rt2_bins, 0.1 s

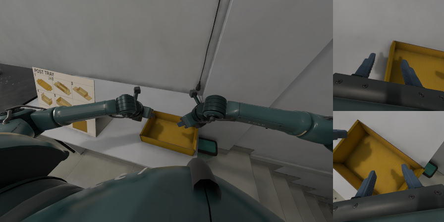R 449 14 120, 35 37 -86, 73 -68 1, 60. L 462 218 102, 57 -2 -82, -5 -100 -2, 60. Base. Camera 107 20 535, 67 17 -72, 25 -97 0

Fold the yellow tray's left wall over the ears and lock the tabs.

0 130 114 131 131 125 115 117 130 133 132 127 127 120 115 128 128 128
